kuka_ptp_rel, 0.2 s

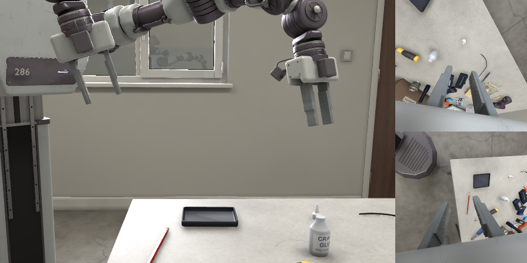R joints 116 22 -94 129 -68 8 -123, 416 -13 257, 18 25 -95, 55 77 31, 50. L joints 105 17 -132 35 -61 36 106, 733 297 203, 25 -5 -97, 21 98 1, 38. Torso joints 680. Camera 1069 -436 311, -67 72 -16, 73 68 1

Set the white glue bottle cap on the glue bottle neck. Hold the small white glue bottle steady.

R: PTP_REL {A1 -2.20, A2 -0.37, A3 -2.24, A4 -3.56, A5 2.18, A6 -8.11, A7 7.27}
L: PTP_REL {A1 -0.07, A2 -0.13, A3 -0.19, A4 -0.21, A5 0.10, A6 0.20, A7 0.03}
L: GRIP(30.2)
